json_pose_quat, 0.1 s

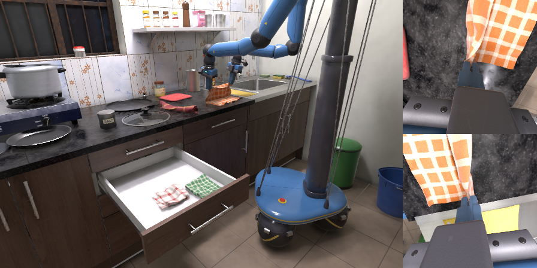R 438 -245 903, 24 1 -97, 81 -55 19, 2. L 555 -71 903, 8 -23 -97, -82 54 -19, 2. Base. Camera 267 1377 1182, 22 -90 -37, -97 -22 -4
{"right": {"position": [0.438, -0.245, 0.903], "rotation": [0.052, 0.874, 0.471, 0.110], "gripper": 0.002}, "left": {"position": [0.555, -0.071, 0.903], "rotation": [0.021, 0.465, -0.876, 0.122], "gripper": 0.002}, "base": [0.000, 0.000, 0.000]}

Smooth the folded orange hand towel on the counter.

{"right": {"position": [0.423, -0.235, 0.896], "rotation": [0.049, 0.874, 0.472, 0.102]}, "left": {"position": [0.539, -0.061, 0.895], "rotation": [0.018, 0.468, -0.876, 0.115], "gripper": 0.000}}
